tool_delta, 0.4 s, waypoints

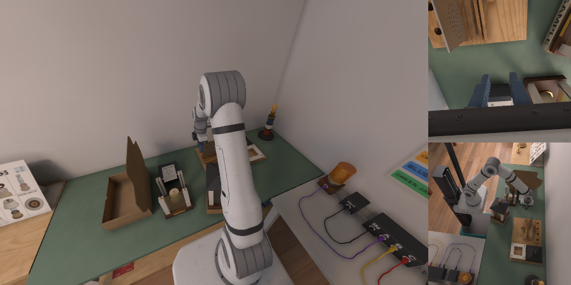R -81 587 604, -7 100 -3, 38 0 -92, 30. Base. Camera 799, 0 67 74, 100 0 0

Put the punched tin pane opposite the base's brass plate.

R587407519500509500500 B500500500
